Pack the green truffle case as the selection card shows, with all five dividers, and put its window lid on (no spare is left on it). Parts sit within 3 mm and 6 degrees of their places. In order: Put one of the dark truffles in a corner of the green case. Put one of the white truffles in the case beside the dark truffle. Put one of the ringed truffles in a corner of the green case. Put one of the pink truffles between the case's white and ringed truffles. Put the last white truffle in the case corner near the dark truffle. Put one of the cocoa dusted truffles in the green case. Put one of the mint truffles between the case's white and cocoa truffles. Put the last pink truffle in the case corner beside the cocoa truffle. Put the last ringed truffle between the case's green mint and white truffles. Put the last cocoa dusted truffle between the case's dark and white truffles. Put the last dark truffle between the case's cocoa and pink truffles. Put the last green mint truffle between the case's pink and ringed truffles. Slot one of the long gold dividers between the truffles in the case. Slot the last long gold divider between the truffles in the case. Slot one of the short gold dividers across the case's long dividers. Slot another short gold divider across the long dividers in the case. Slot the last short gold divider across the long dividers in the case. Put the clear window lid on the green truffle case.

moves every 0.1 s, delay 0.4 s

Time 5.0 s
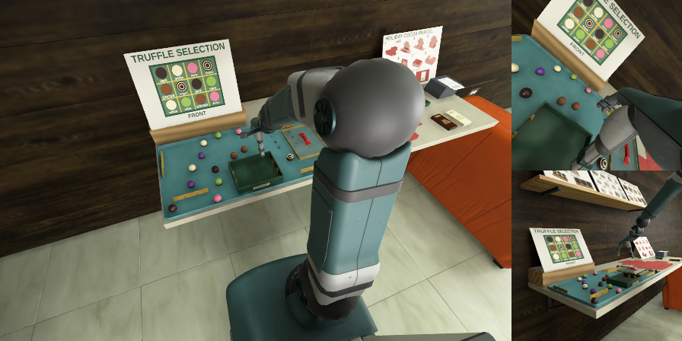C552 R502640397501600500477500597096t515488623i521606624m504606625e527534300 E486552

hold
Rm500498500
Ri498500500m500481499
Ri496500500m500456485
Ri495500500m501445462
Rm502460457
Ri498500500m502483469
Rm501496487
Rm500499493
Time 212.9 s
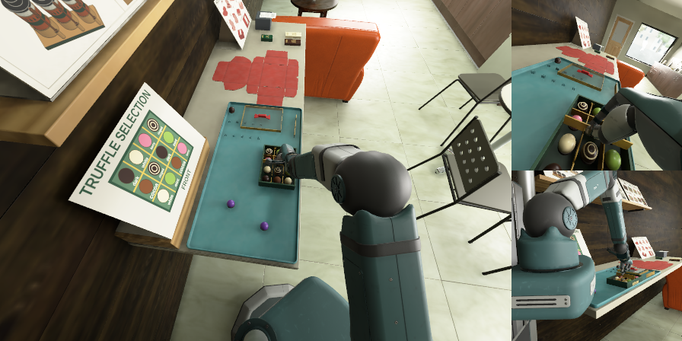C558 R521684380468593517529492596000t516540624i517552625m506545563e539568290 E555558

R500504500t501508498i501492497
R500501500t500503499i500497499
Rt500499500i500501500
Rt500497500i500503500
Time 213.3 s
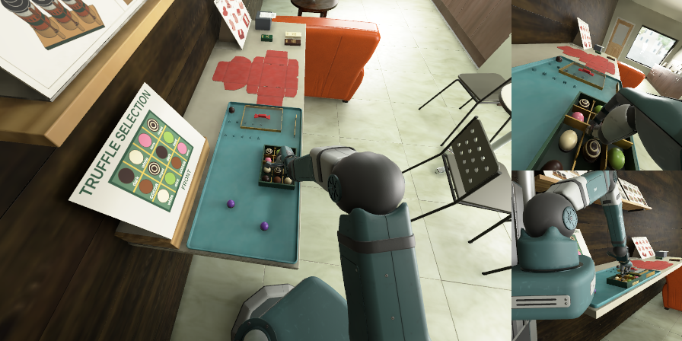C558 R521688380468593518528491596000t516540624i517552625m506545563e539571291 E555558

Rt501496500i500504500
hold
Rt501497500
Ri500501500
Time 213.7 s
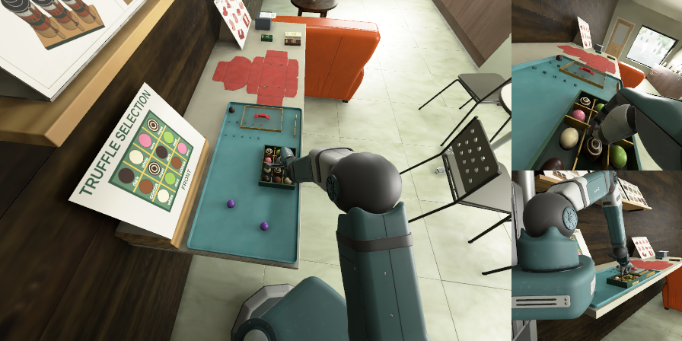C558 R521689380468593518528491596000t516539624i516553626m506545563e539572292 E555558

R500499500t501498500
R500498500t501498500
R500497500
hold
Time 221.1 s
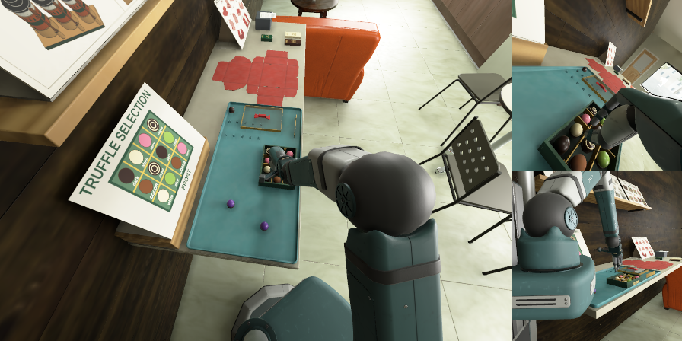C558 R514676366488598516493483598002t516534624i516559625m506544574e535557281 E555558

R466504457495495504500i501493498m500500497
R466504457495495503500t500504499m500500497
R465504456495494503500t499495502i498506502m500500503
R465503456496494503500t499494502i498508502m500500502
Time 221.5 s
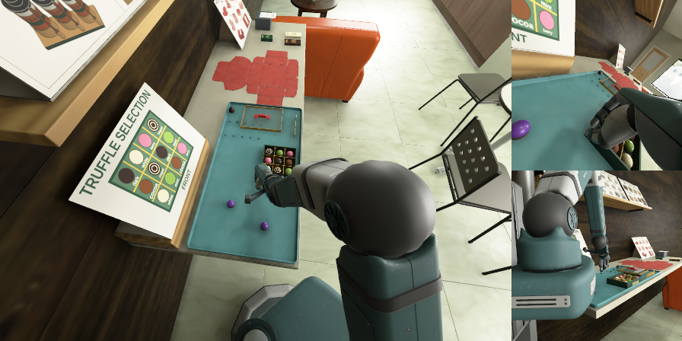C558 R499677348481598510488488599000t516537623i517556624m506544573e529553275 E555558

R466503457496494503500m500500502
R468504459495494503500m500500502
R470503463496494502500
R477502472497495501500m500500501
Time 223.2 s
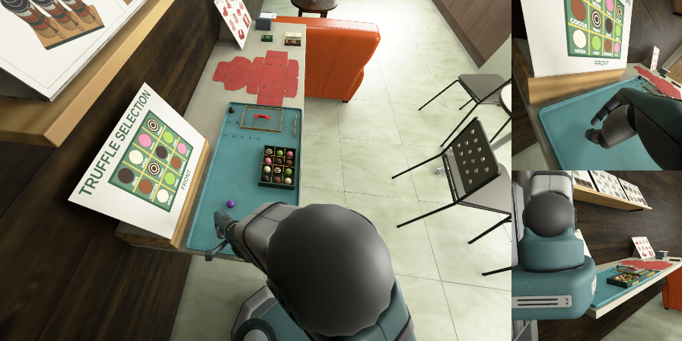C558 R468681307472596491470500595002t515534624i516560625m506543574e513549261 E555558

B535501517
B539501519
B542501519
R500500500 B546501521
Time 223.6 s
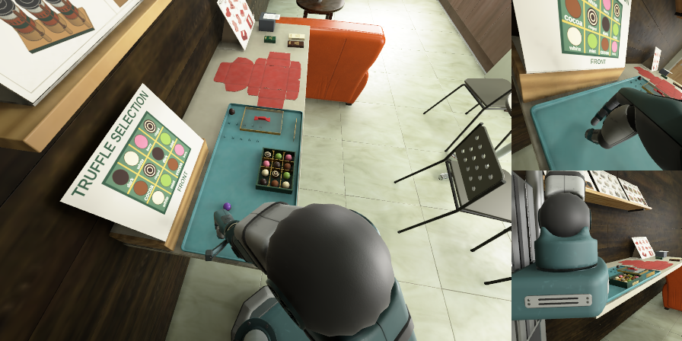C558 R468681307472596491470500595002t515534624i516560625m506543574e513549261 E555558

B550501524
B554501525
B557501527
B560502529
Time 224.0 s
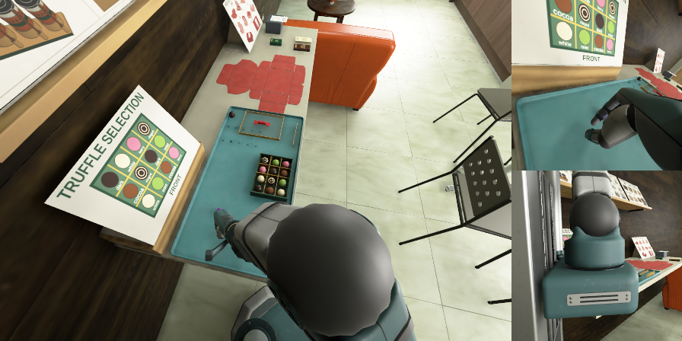C558 R468681307472596491470500595002t515534624i516560625m506543574e513549261 E555558

B562502530
B565502529
B567502531
B569502532
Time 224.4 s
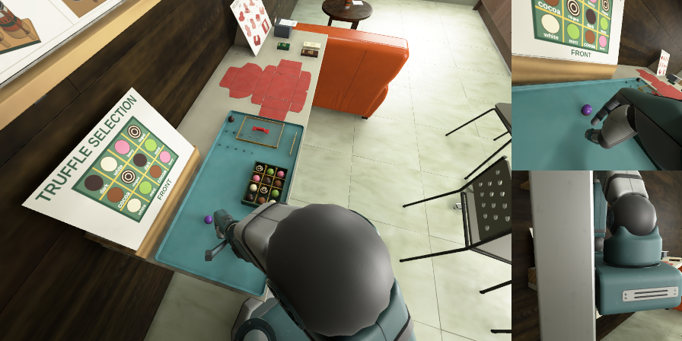C558 R467681307472596491470500595002t515534624i516560625m506543574e513549261 E555558

B571502533
B572502534
B573503535
B574503535
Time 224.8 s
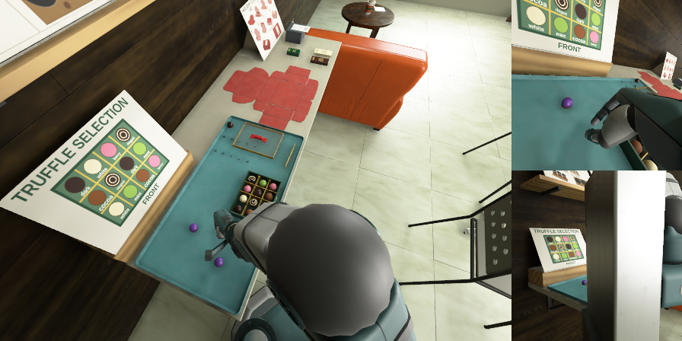C558 R467681307472596491470500595002t515534624i516560625m506543574e513549261 E555558

B574502533
B574502533
B574503536
B574503535
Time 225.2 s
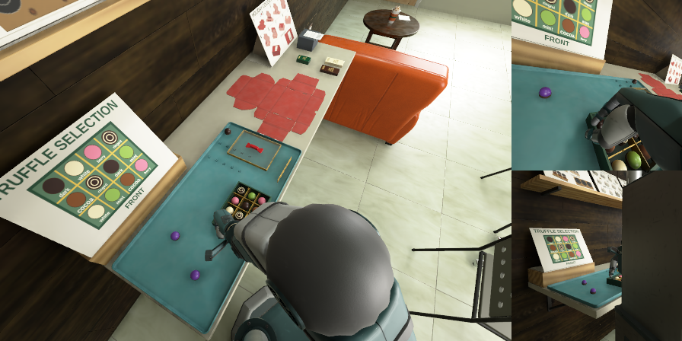C558 R467681307472596491470500595002t515534624i516560625m506543574e513549261 E555558

B573503533
R500500500 B572502532
B570502531
B568502532
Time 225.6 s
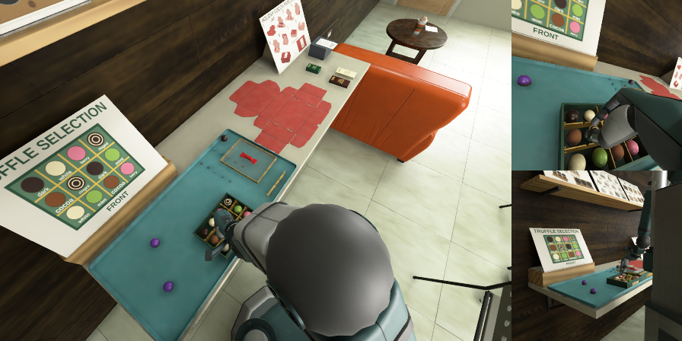C558 R467681307472596491470500595002t515534624i516560625m506543574e513549261 E555558

B565502532
B564502530
B561502529
B559502527
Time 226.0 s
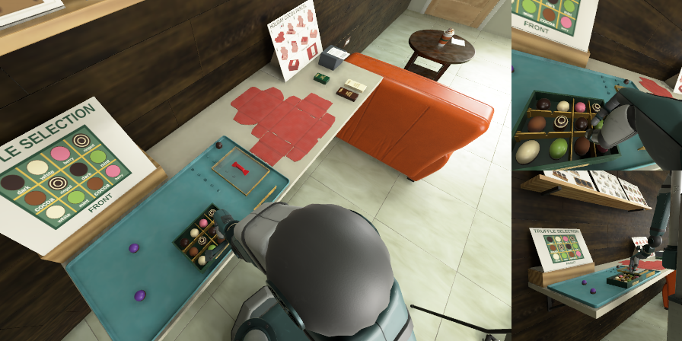C558 R467681307472596491470500595002t515534624i516560625m506543574e513549261 E555558

B556502525
B552502524
B548502522
B545501519
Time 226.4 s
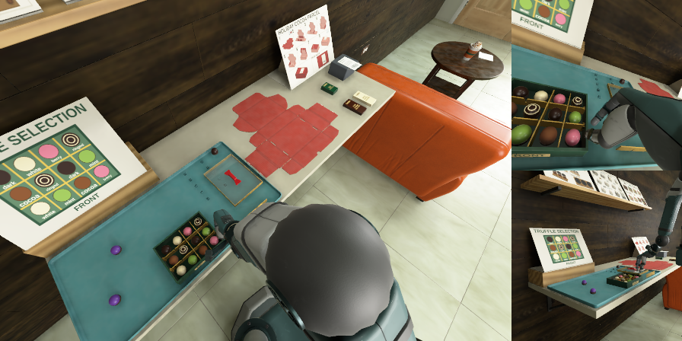C558 R467681307472596491470500595002t515534624i516560625m506543574e513549261 E555558

B541501517
R501500500 B537501517
B532501515
B528501512
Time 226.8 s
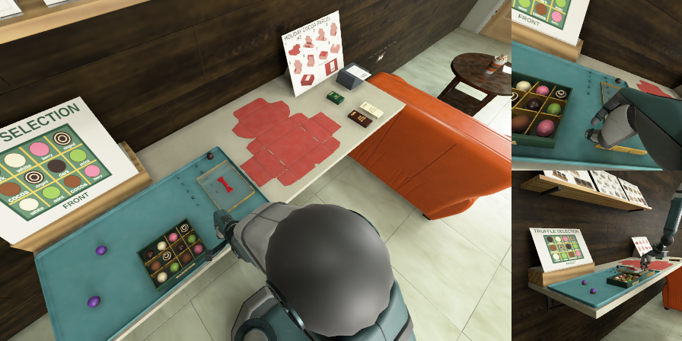C558 R467681307472596491470500595002t515534624i516560625m506543574e513549261 E555558

B523501509
B519501507
B514501505
B510500504
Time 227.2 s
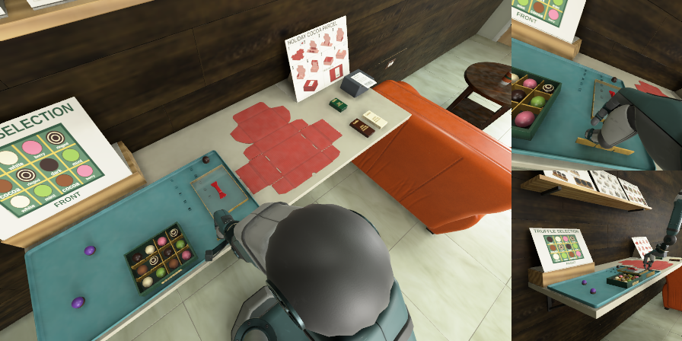C558 R467681307472596491470500595002t515534624i516560625m506543574e513549261 E555558

hold
hold
hold
hold
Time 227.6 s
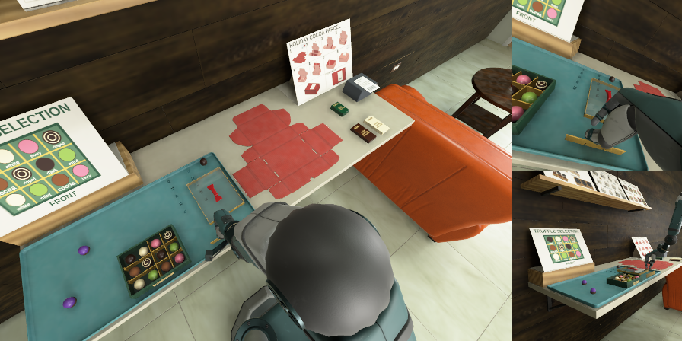C558 R467681307472596491470500595002t515534624i516560625m506543574e513549261 E555558

hold
hold
hold
hold
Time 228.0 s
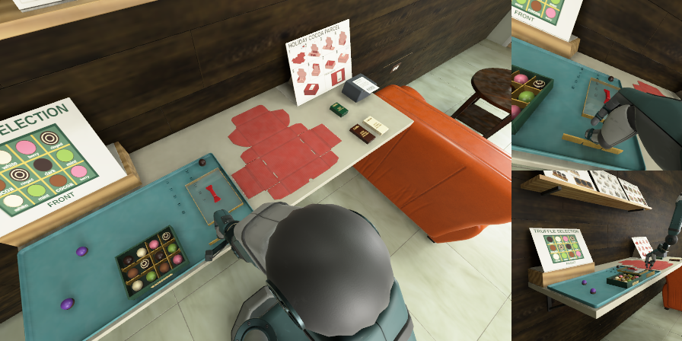C558 R468681307472596491470500595002t515534624i516560625m506543574e513549261 E555558

hold
R502503500
R505507500500501500500
R507513500
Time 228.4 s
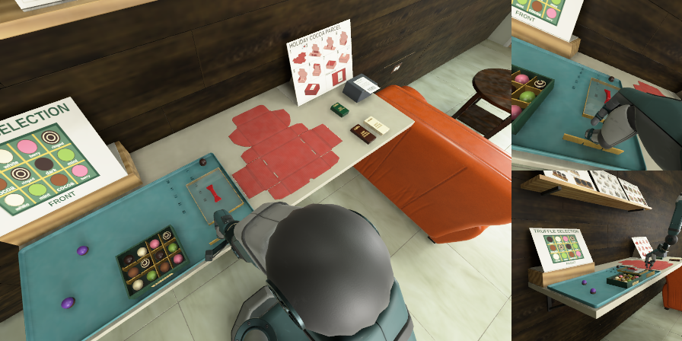C558 R467681307472596491470500595002t515534624i516560625m506543574e513549261 E555558

R509519500500502500500
R506519501
R502516501t500504500i500496500
R501511500
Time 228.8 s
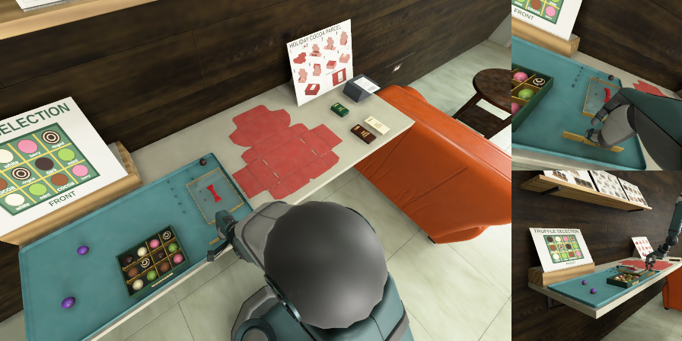C558 R469683307472596492471500596002t515534624i516560625m506543574e513550262 E555558

R501507500i500496500
Rt500503500i500496500
Rt500503500i500496500
Rt500503501i501495500
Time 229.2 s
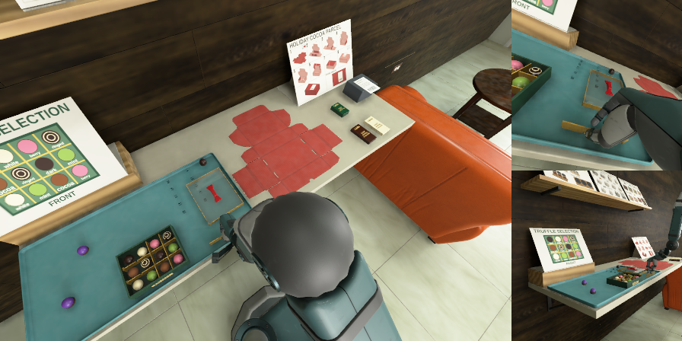C558 R471691307472596492472500596000t515536624i516558625m506543574e510555267 E555558

Rt501500500i500498499
Rt501504498i501494498m500500499
R500495500t501509496i502491496m500500497
R500488500t501513495i501493496
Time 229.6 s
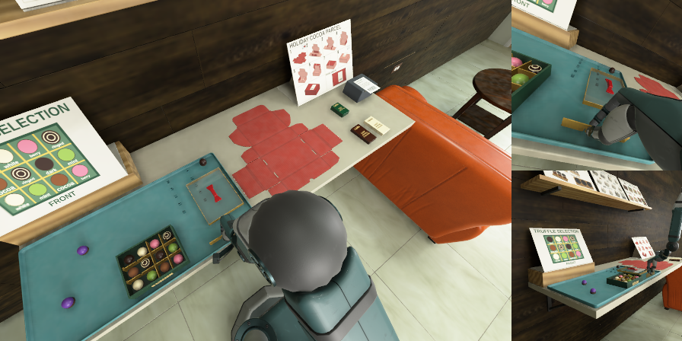C558 R471692307472596492472500596000t515539624i516554626m506543574e509557269 E555558

R500480499t501517495i501493497m500500497
R500475500i502489496m500500497
R502475505501501500500t501513497m500500497
R505479512501503501500t502511497i503485495m500500497
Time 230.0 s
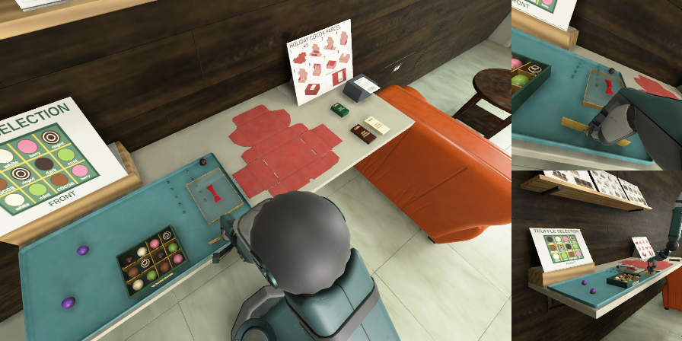C558 R471690307472596492472500596000t515538624i517550625m506543572e510556268 E555558

R508487524502506502500
R511495535503508503500t502513495i501487495m500500497
R513498538503509503500
R513498535503508503500m500500497
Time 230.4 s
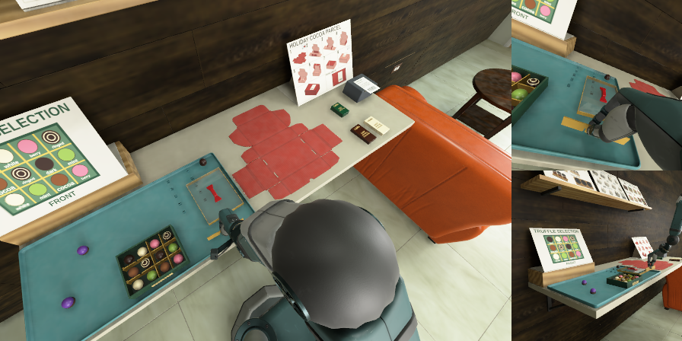C558 R471680309471596493473499596000t515541625i517552626m506544569e514549262 E555558

R510498526503506502500
R507499516502503501500i501490496m500501498
R505499508
hold
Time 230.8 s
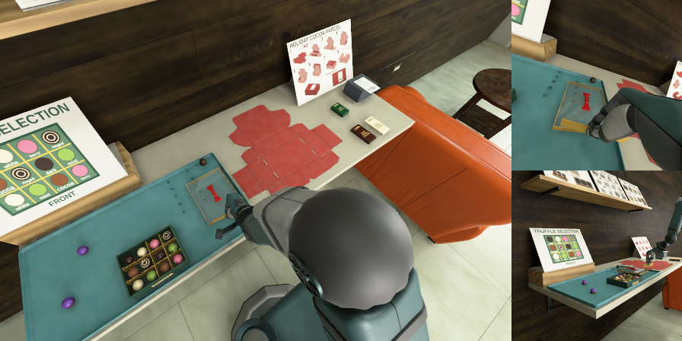C558 R476678323467594500485495599000t515539625i518550625m506544566e518549265 E555558

R501500500
hold
hold
B498500499
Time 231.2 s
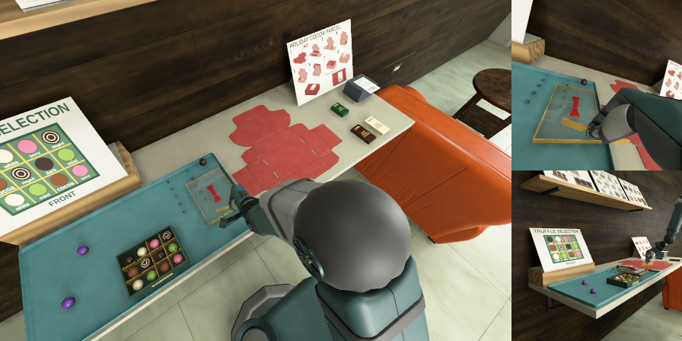C558 R478677329465594503489492599000t515539625i517550625m506544563e520551268 E555558

Rt503516495i501491497 B494500497
B489500495
B485500494
B481500493
B477500491
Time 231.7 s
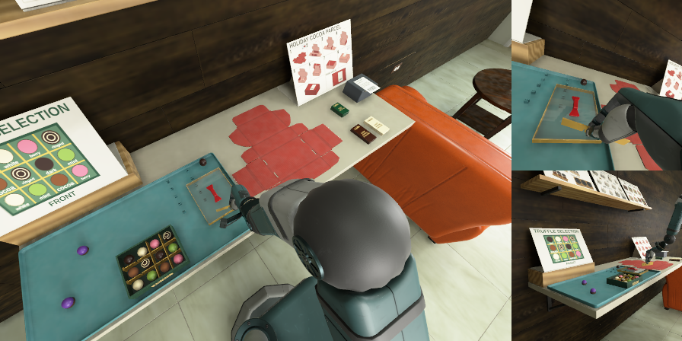C558 R478677329465594504489492599000t515539625i517550625m506545563e520551268 E555558

B473500488
B469500487
B464500485
B460501483
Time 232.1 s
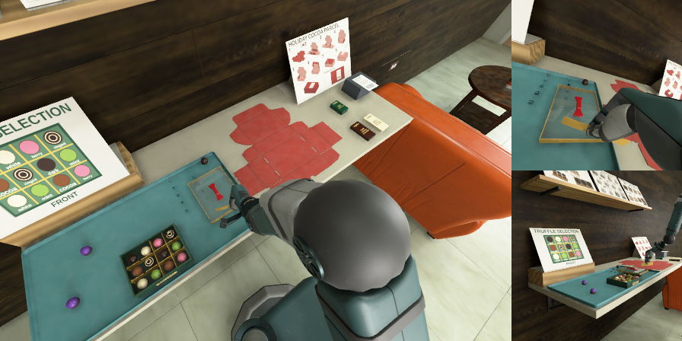C558 R478677329465594504489492599000t515540625i517551626m506545563e520551268 E555558

B457501481
B454501481
B450501479
R500500500500501500500 B447501477
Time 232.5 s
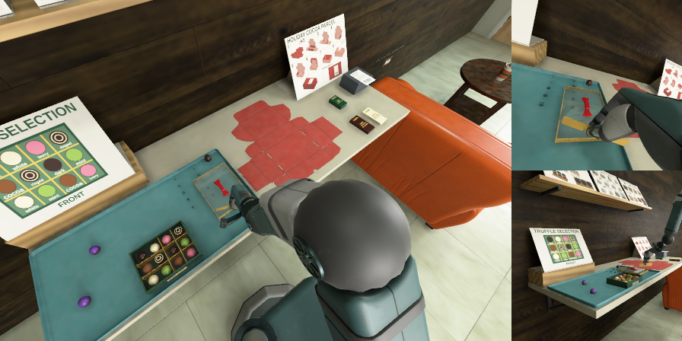C558 R478677329465594504489492599000t515540625i517552626m506545563e520551268 E555558

B445501476
B442501475
R500500500500500500500 B439502473
B436502472
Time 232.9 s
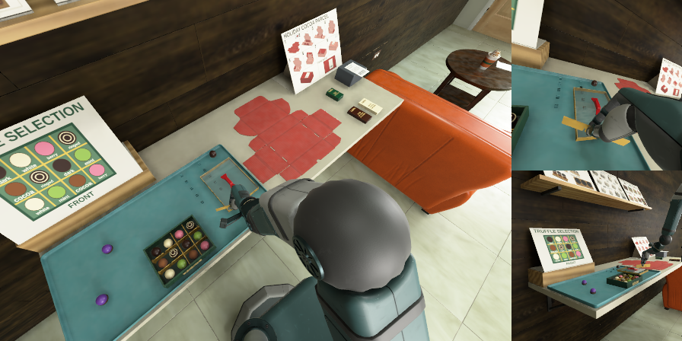C558 R478677329465594504489492599000t515540625i517552626m506545563e520551268 E555558

B434502473
B432502472
B431502470
R501499500 B429502470
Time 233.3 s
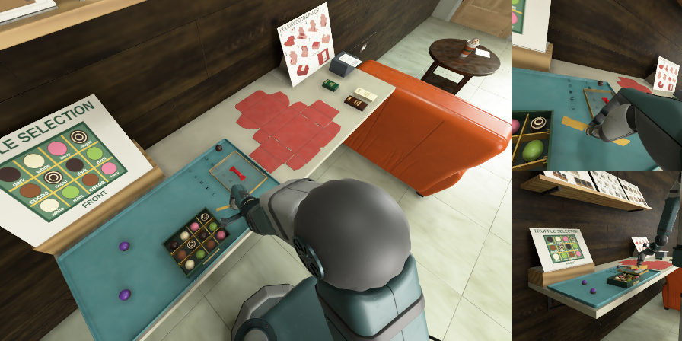C558 R478677329465594504489492599000t515540625i517552626m506545563e520551268 E555558

B427502469
B426502468
Rt504515494i502489496 B426502468
B426502468
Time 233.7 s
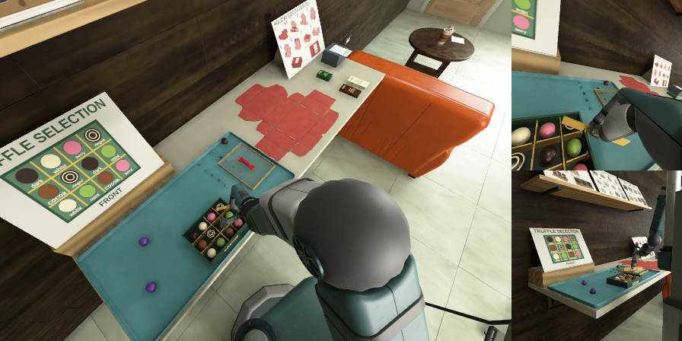C558 R478677329465594504489492599000t515540625i517552626m506545563e520551268 E555558

B425502467
B425503467
B426503468
B427502470
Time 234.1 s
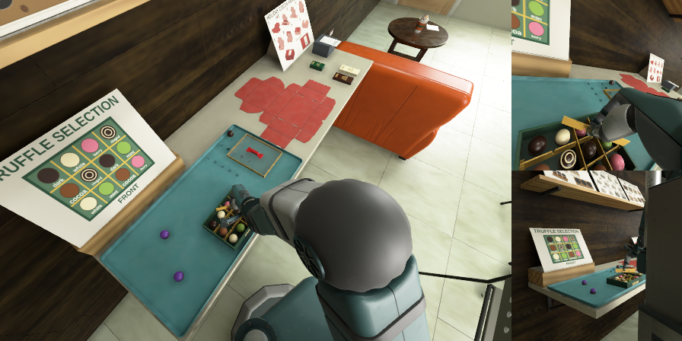C558 R478677329465594504489492599000t515540625i516552626m506545563e520551268 E555558

B427502470
B427502468
B429502469
B431502471
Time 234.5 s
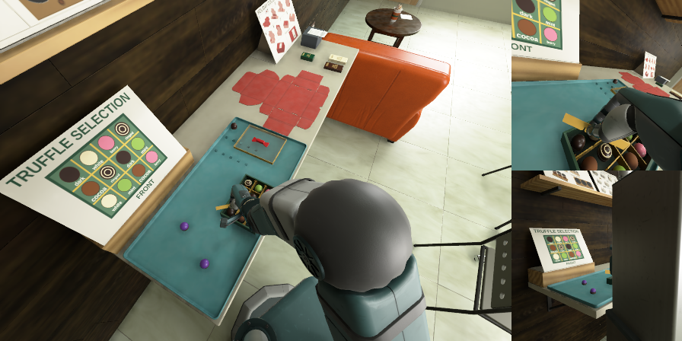C558 R478677330465594504489492599000t516542624i516553626m506545563e520551268 E555558

B433502471
Rt502513496 B434502472
B437502473
B439502474
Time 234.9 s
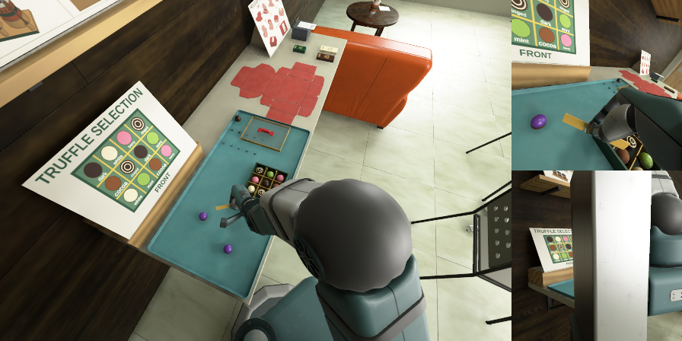C558 R479677330465594504489492599000t516542624i516553626m506545563e521551269 E555558

B442502476
B445502477
B448501479
B451501480
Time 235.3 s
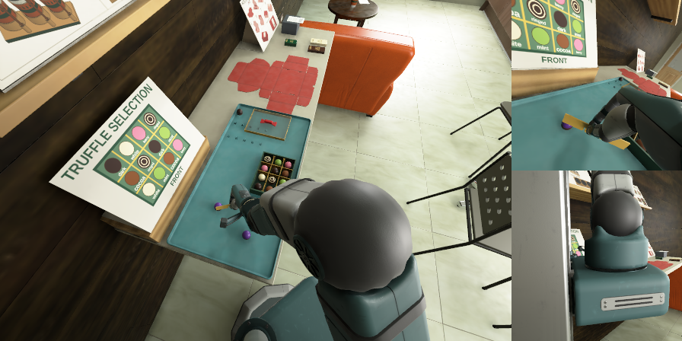C558 R478677330465594504489492599000t515541625i516553626m506545563e520551268 E555558

B454501480
B457501482
R500500500 B461501484
B466501486
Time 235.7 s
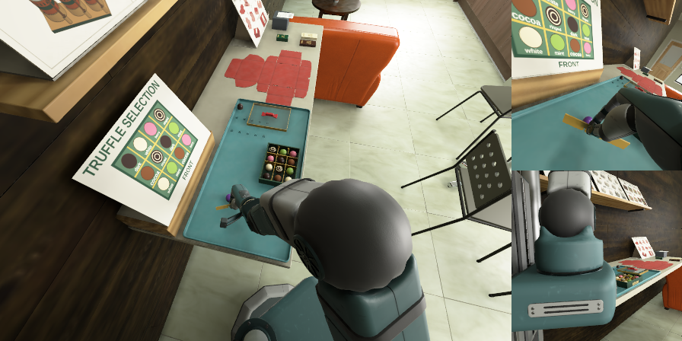C558 R478677329465594504489492599000t515542625i516553626m506545563e520551268 E555558

R500500500 B469501488
B473501490
B477501492
B482500494
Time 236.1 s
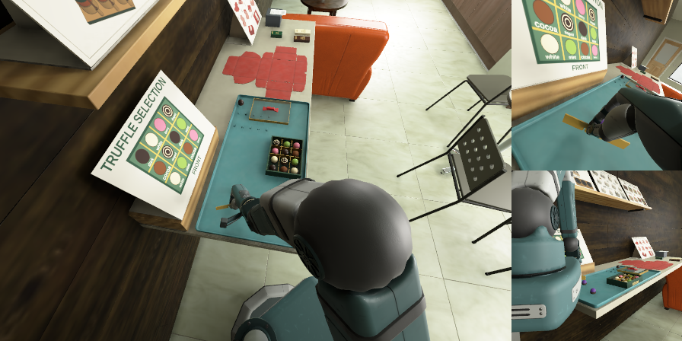C558 R479677330465594504489492599000t515542625i516553626m506545563e521551268 E555558

B486500495
B490500495
B495500497
hold
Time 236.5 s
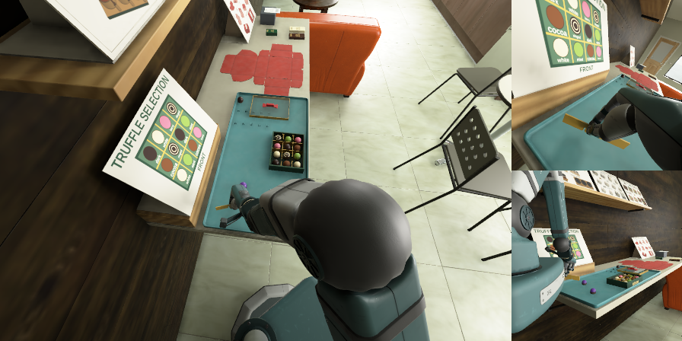C558 R478677329465594504489492599000t515542625i516553626m506545563e520551268 E555558

hold
hold
hold
R504500505500501500500 B500500500
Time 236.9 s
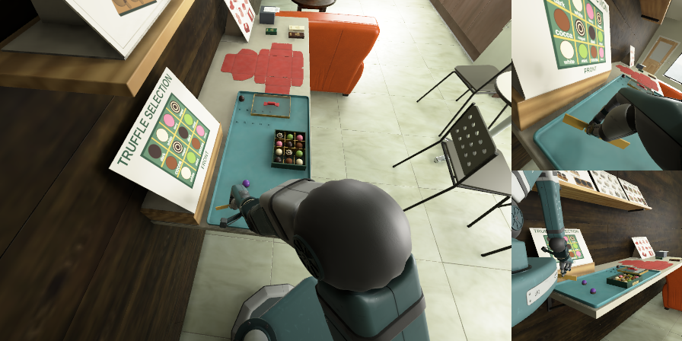C558 R478677329465594504489492599000t515542625i516553626m506545563e520551268 E555558

R510500511499503500500
R519499521499506500500
R526499530499508500500
R532499536498509499500
